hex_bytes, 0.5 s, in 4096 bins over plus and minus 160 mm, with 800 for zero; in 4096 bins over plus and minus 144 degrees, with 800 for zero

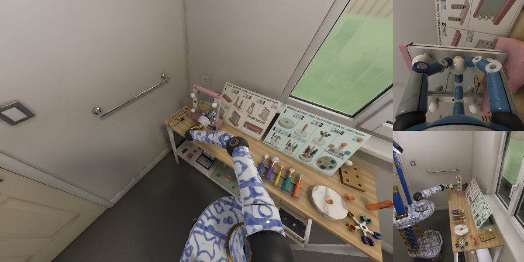R 116 642 703, 61 2 79, -34 91 25, 28, tips 0 -22 146, 19 12 146, -18 12 146. Base. Head 22 50. Camera 803, 0 77 64, 100 0 0

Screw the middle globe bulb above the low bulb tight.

8018087FC7FF80380BC848007708388BC85F84E74386C859800800800800800
